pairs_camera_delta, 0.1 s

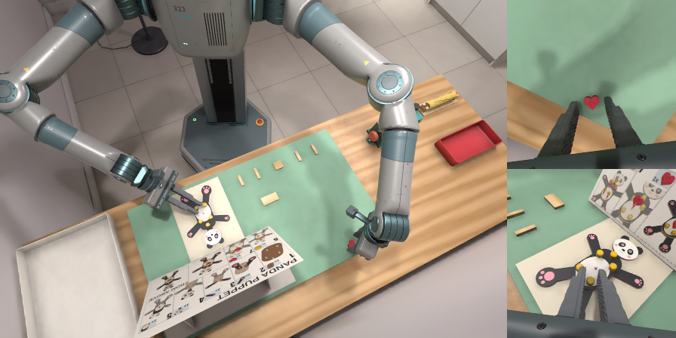R -194 130 988, 68 50 53, -35 86 -37, 18. L 327 238 943, -1 39 92, 50 -80 35, 43. Base. Camera 1005, 1 -39 -92

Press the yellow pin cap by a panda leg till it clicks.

R: position x=+1 y=-4 z=-9 rotation rx=-0.1 ry=+0.0 rz=+0.1 grip=+9 | base forward=+0 left=+0 turn_left=+0.0
